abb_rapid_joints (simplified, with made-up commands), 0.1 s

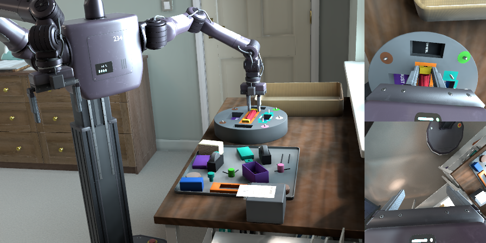R joints -10 134 22 118 -73 41 138, 399 -314 400, 0 0 -100, 0 100 0, 110. L joints 82 115 -117 74 -57 13 -7, 103 708 84, 0 0 -100, 85 52 0, 33. Torso joints 757. Base. Camera 1628 -737 778, -78 53 -33, 58 81 -9
T_ROB_R: MoveAbsJ [-9.7,134.2,22.3,118.1,-72.6,41.3,137.5], v10, fine, tool0;
T_ROB_R: g_MoveTo 110.0;
T_ROB_L: MoveAbsJ [81.6,115.3,-117.4,73.8,-56.8,13.0,-7.0], v10, fine, tool0;
T_ROB_L: g_MoveTo 33.5;
Set_torso [756.7];
Set_base [0.0,0.0,0.0];

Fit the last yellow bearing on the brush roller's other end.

T_ROB_L: MoveAbsJ [81.6,115.2,-117.6,73.8,-56.7,13.0,-6.9], v20, fine, tool0;
T_ROB_L: g_MoveTo 46.0;
